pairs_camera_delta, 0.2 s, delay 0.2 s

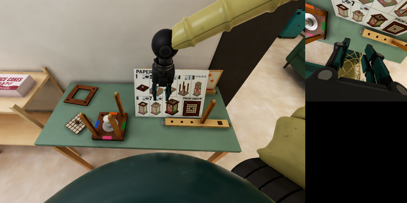R 38 -33 598, -1 62 78, 100 3 -1, 40. Base. Head -15 52. Camera 746, 0 -62 -78

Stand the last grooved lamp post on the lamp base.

position x=+98 y=-2 z=+5 rotation rx=+0.1 ry=+0.5 rz=-0.3
